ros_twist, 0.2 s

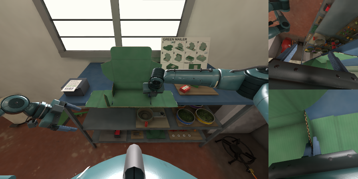R 544 -104 838, 39 1 -92, 3 -100 1, 3. L 373 292 839, 22 -61 -76, 97 22 10, 100. Base. Head 0 40. Camera 113 0 1247, 77 0 -64, 0 -100 0

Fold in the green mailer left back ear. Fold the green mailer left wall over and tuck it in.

right_twist: {linear: {x: 0.000, y: 0.000, z: 0.000}, angular: {x: 0.00, y: 0.00, z: 0.00}}
right_gripper: {position: 0.000}
left_twist: {linear: {x: 0.077, y: 0.011, z: -0.152}, angular: {x: 0.04, y: -0.01, z: -0.04}}
left_gripper: {position: 0.100}
cmd_vel: {linear: {x: 0.000, y: 0.000}, angular: {z: 0.00}}
head: {pan: 0.00, tilt: 0.00}
